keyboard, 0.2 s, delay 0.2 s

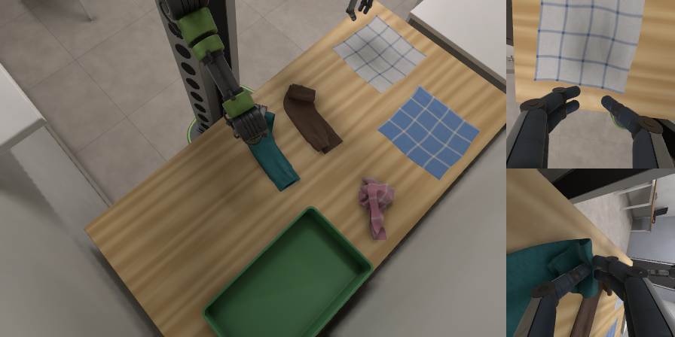R 29 908 509, 20 59 78, 15 -81 57, 3, tips 0 -9 144, 12 11 146, -12 10 146. L 380 846 884, 19 98 -9, -73 8 -68, 30, tips 0 24 145, 12 -23 146, -12 -23 146. Base. Camera 1750, 1 94 33, 100 -1 0

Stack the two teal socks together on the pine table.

R> a2 r2 s8 i6 q1 l1 x2 L> x1
